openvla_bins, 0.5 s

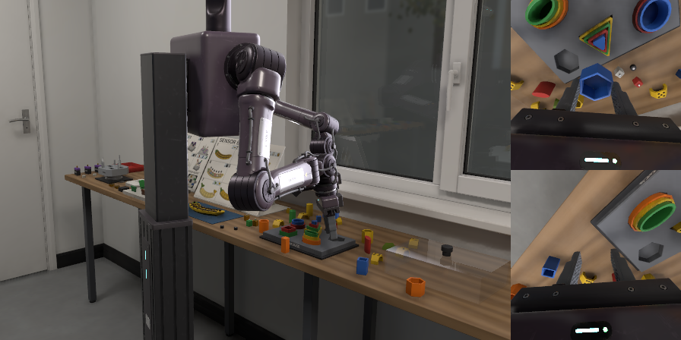R 228 187 1513, 16 97 21, -8 -19 98, 45. L 252 126 1688, 16 96 21, -13 -19 97, 47. Base. Camera 556, 1 -98 -19

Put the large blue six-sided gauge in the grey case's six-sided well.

174 144 65 128 193 140 105 138 157 84 128 118 126 87 128 128 128
